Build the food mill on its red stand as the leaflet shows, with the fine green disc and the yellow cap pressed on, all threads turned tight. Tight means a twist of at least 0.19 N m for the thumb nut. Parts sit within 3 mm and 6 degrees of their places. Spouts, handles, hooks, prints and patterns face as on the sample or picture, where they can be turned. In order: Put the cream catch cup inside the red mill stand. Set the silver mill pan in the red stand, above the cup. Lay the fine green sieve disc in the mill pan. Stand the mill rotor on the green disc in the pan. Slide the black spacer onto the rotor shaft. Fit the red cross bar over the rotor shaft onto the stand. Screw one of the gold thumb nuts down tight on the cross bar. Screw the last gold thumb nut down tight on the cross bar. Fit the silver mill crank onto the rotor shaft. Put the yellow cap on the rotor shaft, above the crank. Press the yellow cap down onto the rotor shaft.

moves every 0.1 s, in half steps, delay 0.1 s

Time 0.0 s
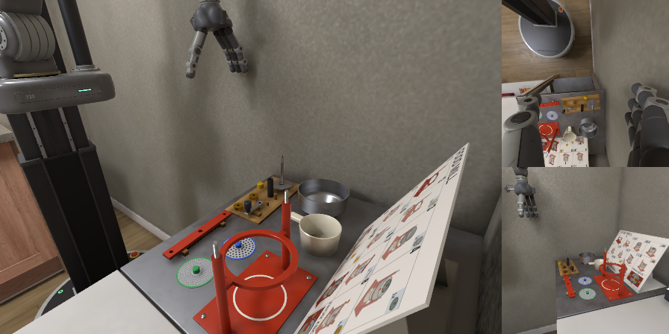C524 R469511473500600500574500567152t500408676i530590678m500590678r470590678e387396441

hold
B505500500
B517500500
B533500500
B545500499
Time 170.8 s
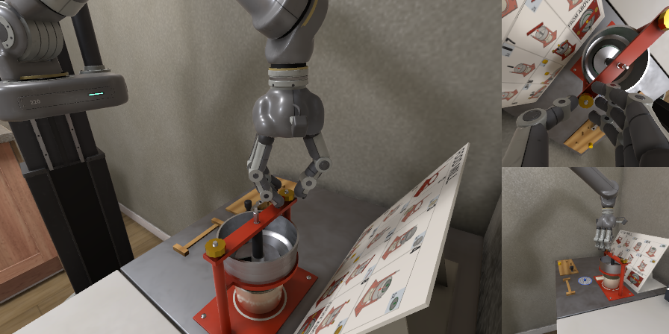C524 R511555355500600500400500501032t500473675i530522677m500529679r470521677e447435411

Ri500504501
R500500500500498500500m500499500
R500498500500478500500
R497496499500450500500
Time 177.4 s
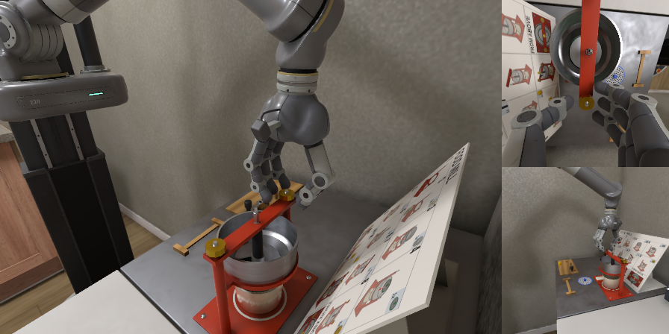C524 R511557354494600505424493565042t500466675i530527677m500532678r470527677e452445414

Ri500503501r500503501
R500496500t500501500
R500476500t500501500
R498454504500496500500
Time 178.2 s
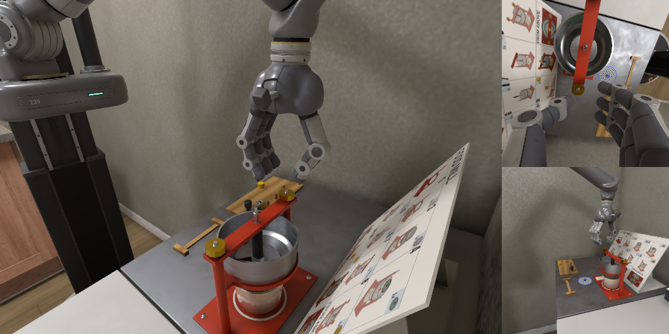C524 R508546362494600503411493544039t500467676i530530678m500530678r470530678e447433419

R474512558500442500500
R474518558500442500500
R475524560500442500500
R475530560501442502500
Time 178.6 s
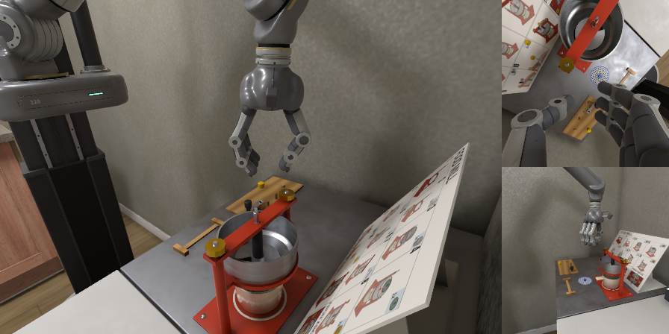C524 R502550375494600500400494501039t500467676i530530678m500530678r470530678e442426425

R474534558501444502500
R474538558500444500500
R474544558500444500500
R475550560500444500500
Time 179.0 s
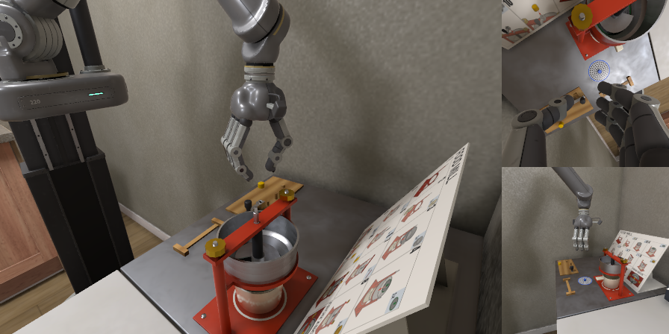C524 R497559388494600497409493458039t500467676i530530678m500530678r470530678e440422429

R475558557500446500500
R476566551500450500500
R481566541500460500500
R487562528502472499500
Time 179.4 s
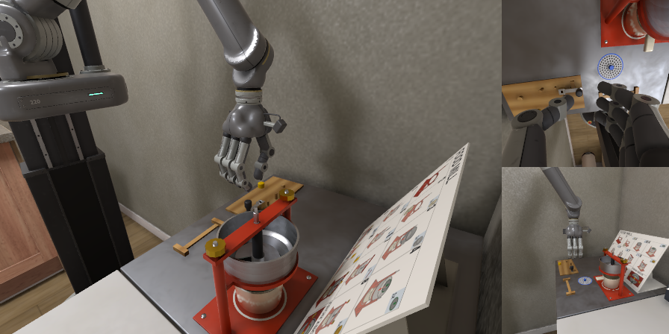C524 R492572399495600495431493428039t500467676i530530678m500530678r470530678e442425430

R492550517502484499500
R494536509500492500500
R496518505500496500500
hold
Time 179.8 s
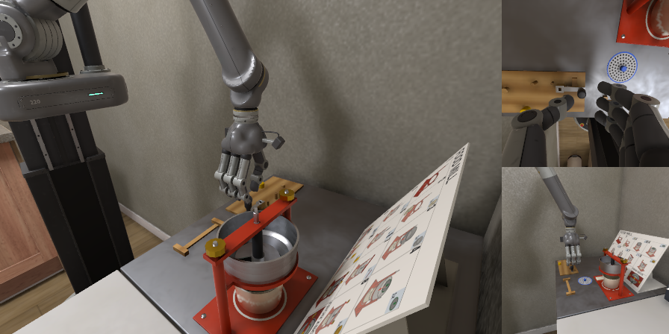C524 R491581402496600495438493422039t500467676i530530678m500530678r470530678e445429430

R499498498
hold
hold
R500500500
hold
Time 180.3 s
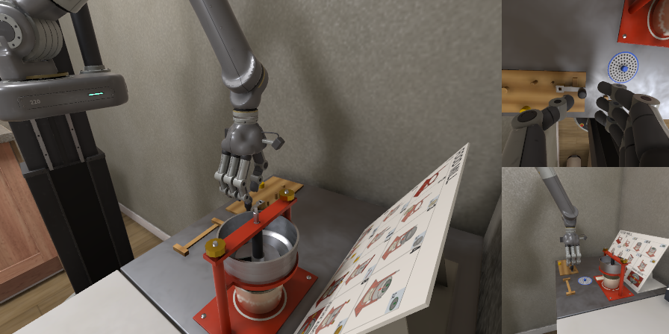C524 R491581401496600495438494422039t500467676i530530678m500530678r470530678e444429429

hold
R503516505
R504532509t500508498i500496499m500496499r500496499
R503540508t500503500i500497500m500497500r500497500
R504538502t500507498i500496499m500496499r500496499
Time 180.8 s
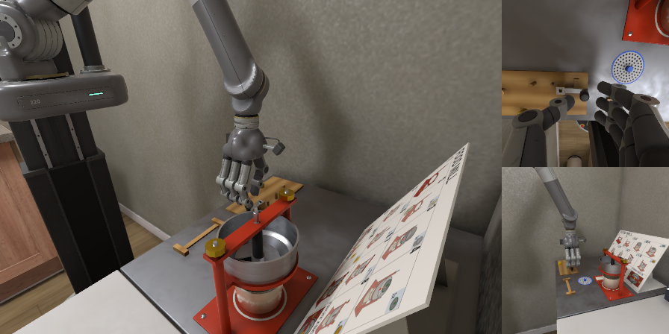C524 R491586403496600495438493422033t500471675i530528678m500528678r470528678e447434430

R500532500t500516495i500491498m500491498r500491498
R497524499t500502500i500499500m500499500r500499500
R500512500t500509498i500494499m500494499r500495499
Rt500492503i500503501m500503501r500503501
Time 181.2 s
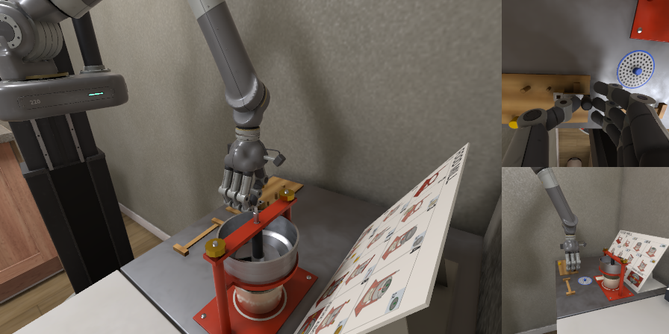C524 R491592403496600495438494422021t500478673i530523677m500523677r470523677e449438429

Ri500503501
Rr500503501
Rm500502501
hold
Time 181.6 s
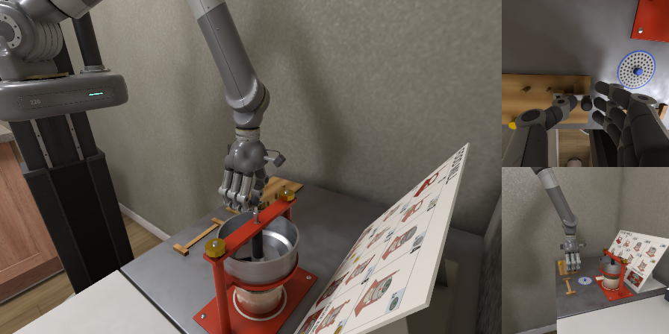C524 R491592403496600495438494422030t500472675i530526678m500526678r470525678e449438429

Rt500503500i500496500m500497500r500497500
Rt500510500i500490500m500489500r500490500
Rt500502500i500499500m500498500r500499500
Rt500501500i500498500m500498500r500499500
Rt500501500m500499500r500501500
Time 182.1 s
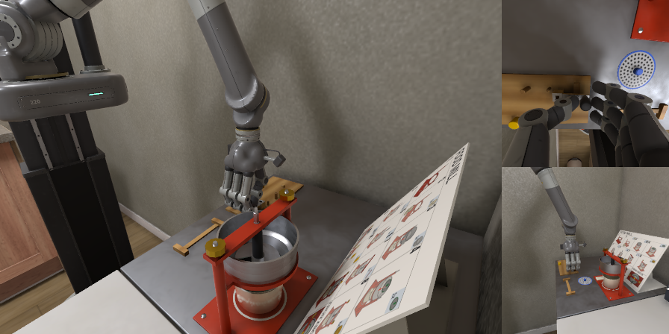C524 R491592403496600495438494422020t500477676i530521678m500520678r470520678e449438429

Rt500505498i500496499m500496499r500496499
Rt500510497i500494499m500494499r500494499
Rt500499500i500496500m500499500r500496500
Ri500497501r500497501
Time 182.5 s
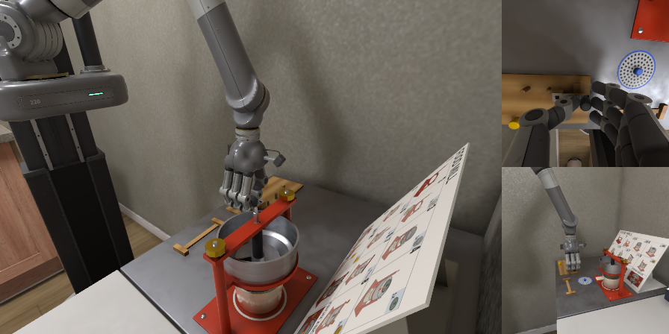C524 R491592403496600495438494422016t500480675i530517677m500520678r470517677e449438429

Rt500500501i500501500m500497499r500502500
Rt500506498i500499499m500495498r500500499
Rt500511496i500497498m500493498r500497498
Rr500497499
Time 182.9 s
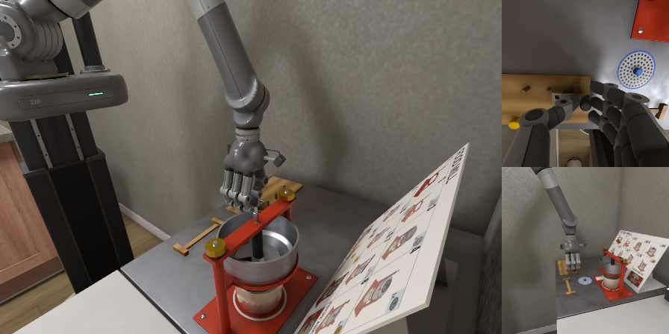C524 R491592403496600495438494422016t500479675i530516677m500519678r470517677e449438429

Rt500509497m500493498r500497499
Rm500491497
Rt500507498i500499500
R500496500m500490497r500499500
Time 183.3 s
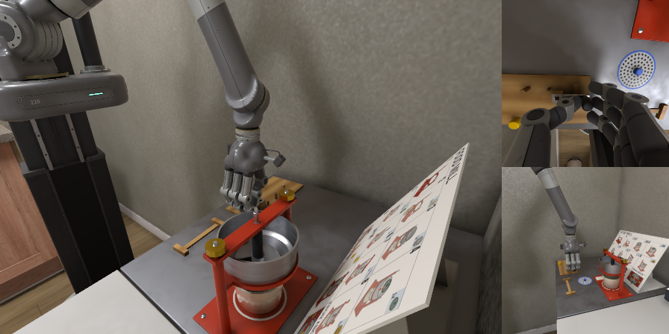C524 R491592403496600495438494422015t500482674i530514676m500521679r470514676e449438429

R500482500i500499500
R500466500
R499452498502502499500
R498444494500506500500
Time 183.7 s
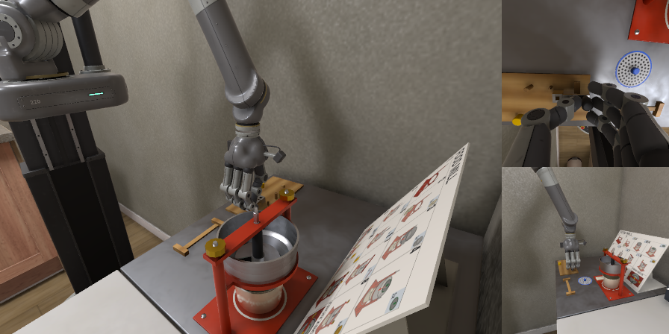C524 R491587403496600495438494422015t500482674i530513676m500521679r470513676e447433430

R499428484500512500500
R497412473500520500500t500507498i500499500m500489496r500499500
R495406456500534500500
R496410443501548502500
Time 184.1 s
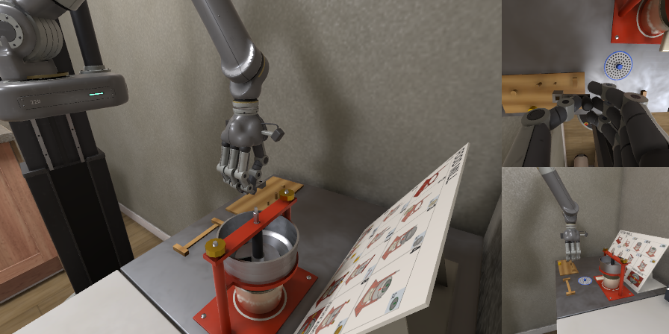C524 R491570398496600496429494430015t500482675i530512676m500520679r470513676e439422430

R495422434501554502500
R496432428501556502500e483480482
R495442427501558502500e491488479
R492452426499558503500e497496481
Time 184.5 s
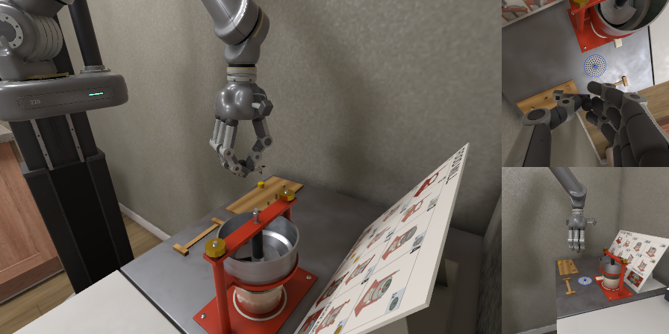C524 R490553384495600499406495465015t500482675i530512676m500520679r470512676e434416427

R493460428498558501500
R493464428500558500500
R493466428500558500500
R493472428500558500500
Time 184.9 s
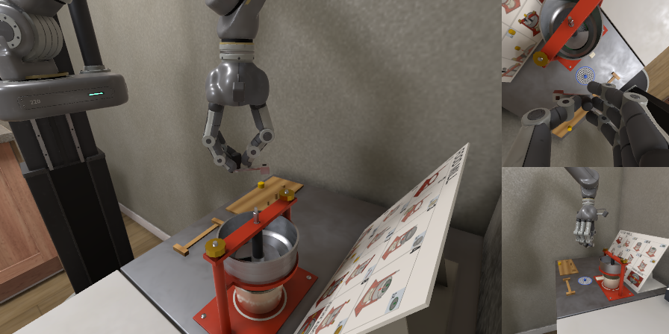C524 R488544368494600501401494509015t500482675i530512676m500520679r470512676e435417422

R495478431500556500500
R495482434500552500500
R494490444500544500500
R495498453500536500500
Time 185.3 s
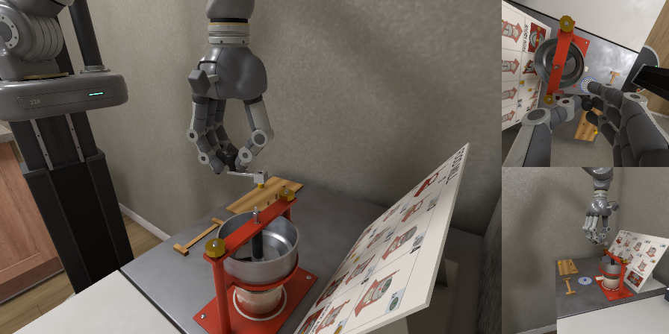C524 R487539353495600504413494549015t500482675i530512676m500520679r470512676e438421417

R497506466500528500500
R497510478500520500500
R498506487
hold
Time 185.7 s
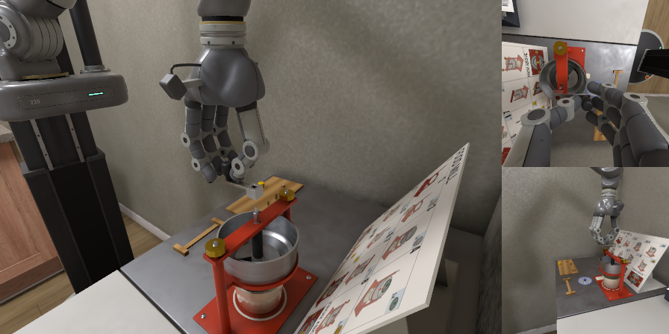C524 R486541346495600505424493565015t500482675i530512676m500520679r470512676e440424414

hold
hold
hold
hold
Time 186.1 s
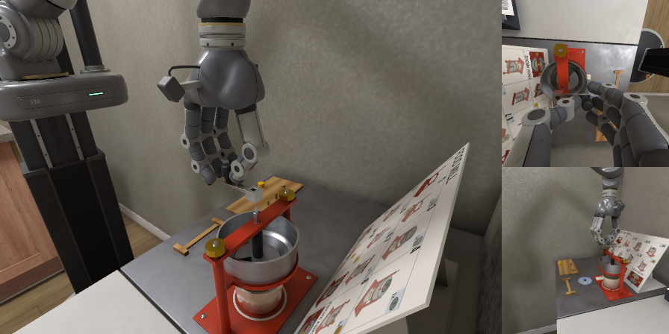C524 R486541346496600505424493564015t500482675i530512676m500520679r470512676e440424414

R501514502499500506500
R504526502499498510500i500499500m500488496r500499500
R507528503499502510500
R503520501499506503500
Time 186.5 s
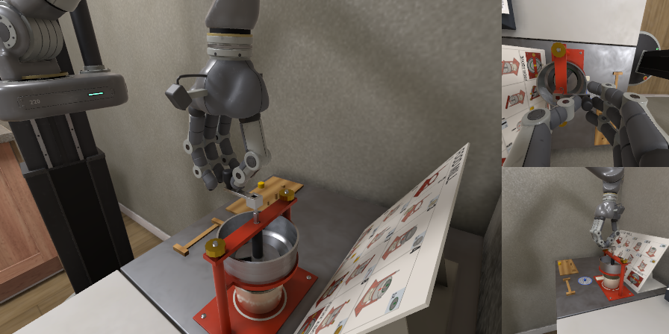C524 R487545347490599504425490565015t500482675i530511676m500520679r470512676e444429414

R498512501
R497506499
R498504497500490500500
R498504497500482500500
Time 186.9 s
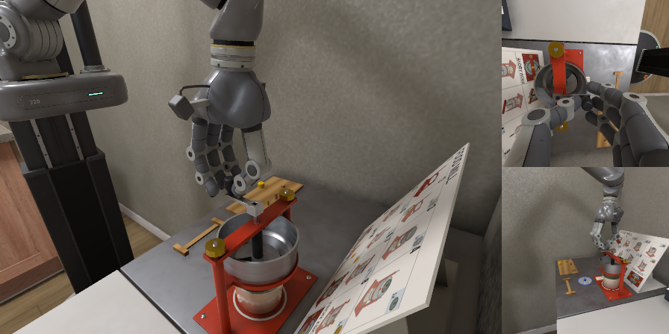C524 R487547347490599504424490564015t500482675i530511676m500520679r470511676e444430414

R499502498500496500500
R501502502500512500500
R503502501500504500500
R499502498500490500500
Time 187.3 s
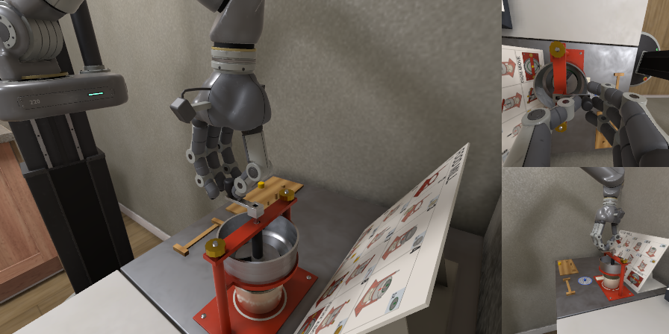C524 R487548347490599504424490564015t500482675i530511676m500520679r470511676e444430414

R498504497500492500500
R500506500500502500500
R501504502
R500500500500502500500
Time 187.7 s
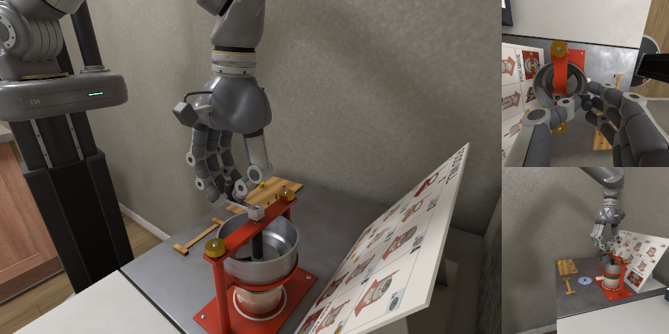C524 R487549346490599504422490562015t500482675i530511676m500520679r470511676e445431413

hold
hold
hold
R498510501
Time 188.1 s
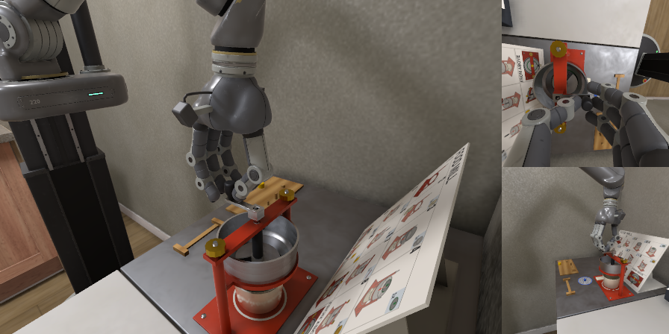C524 R487549346490599504423490562015t500482675i530511676m500520679r470511676e445431413

R498516501500502500500
R500512500
hold
R500500500499500498500
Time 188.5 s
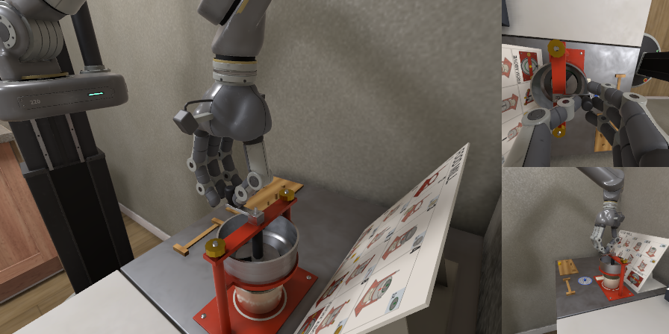C524 R487551346490599504423489563015t500482675i530511676m500520679r470511676e445432413

hold
hold
Rt500506498m500490497
Rt500502499m500497499
Rt500499500i500501500m500501500r500501500
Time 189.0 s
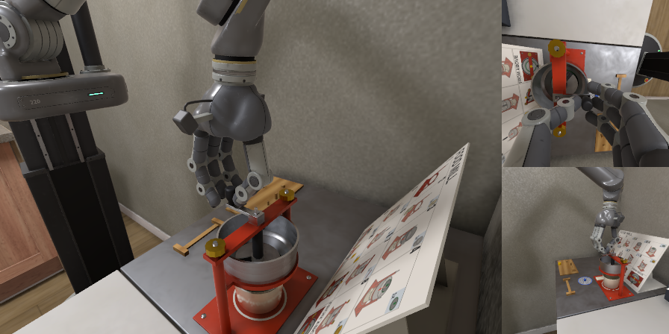C524 R487551346491599504423490563015t500482675i530511676m500521679r470511676e445432413

Rt500498500i500503500m500502500r500502500
Rt500497500i500504500m500503500r500504500
Rt500496500i500505500m500504500r500505500
Rt500488500i500515501m500510499r500515501
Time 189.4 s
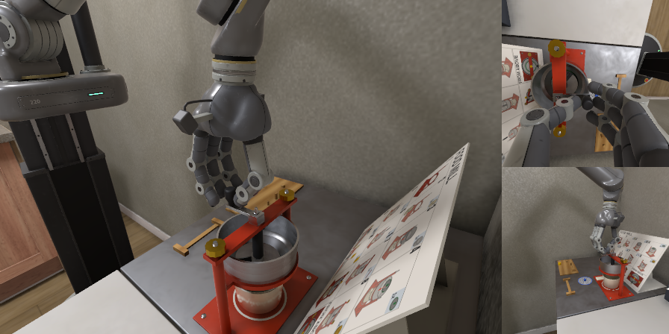C524 R487551346491599504423490563022t500479675i530514676m500524679r470515676e445432413

Ri500515502m500508500r500515502
Rt500491501i500513502m500505500
Rm500501500r500506501
hold
